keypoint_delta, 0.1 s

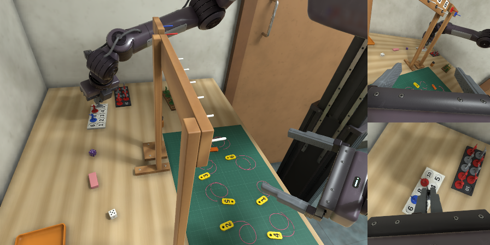R -274 466 663, -33 85 41, 73 -5 68, 6. L 198 302 268, -77 16 62, 52 -40 75, 110. Base. Camera 540, 4 64 77, 100 -6 0

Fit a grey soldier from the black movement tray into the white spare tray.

R500512500505500503498500497 L500500500500500500500500500 B500500500
